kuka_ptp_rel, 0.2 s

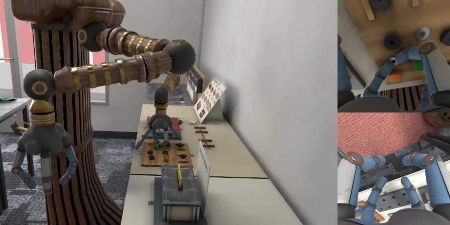R joints 37 87 103 122 100 81 0, 48 -721 198, 0 0 -100, 94 34 0, 60, tips 0 -40 179, 40 0 179, 0 40 179, -40 0 179. L joints 29 65 -120 124 -128 82 45, 379 -4 16, 0 0 -100, 51 -86 0, 16, tips 0 17 163, 139 0 164, 0 -18 163, -137 0 165. Torso joints 463. Base. Camera 349 -1459 644, 5 96 -29, 100 -3 5

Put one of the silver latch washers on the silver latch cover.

R: GRIP(59.7)
L: PTP_REL {A1 -0.04, A2 0.45, A3 0.65, A4 0.80, A5 0.66, A6 0.61, A7 0.31}
L: GRIP(0.7)
L: SET_index({index_x -4.8, index_y 0.0, index_z 3.8})
L: SET_ring({ring_x 2.4, ring_y 0.0, ring_z 1.8})
